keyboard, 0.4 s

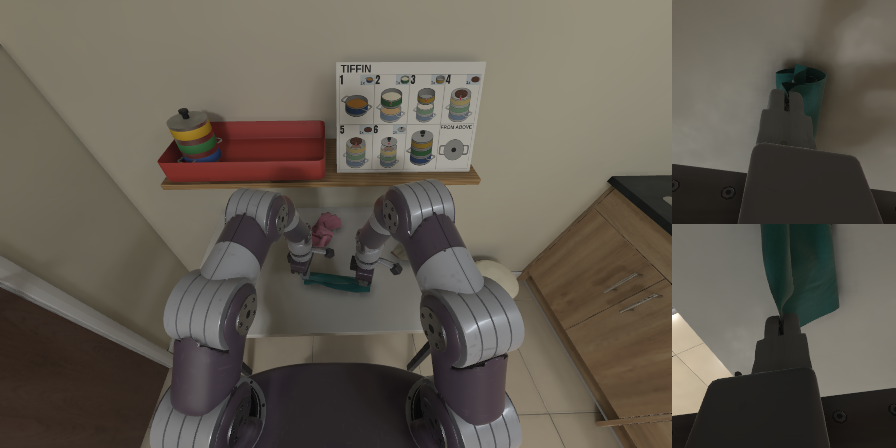R 90 736 408, 0 100 1, 22 -1 97, 2. L -108 766 451, -1 100 -1, 22 1 98, 2. Base. Head 0 48. Camera 833, 0 74 67, 100 0 0

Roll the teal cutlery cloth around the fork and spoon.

R> a3 f27 s26 e3 x2 L> a2 f15 s12 e3 x2
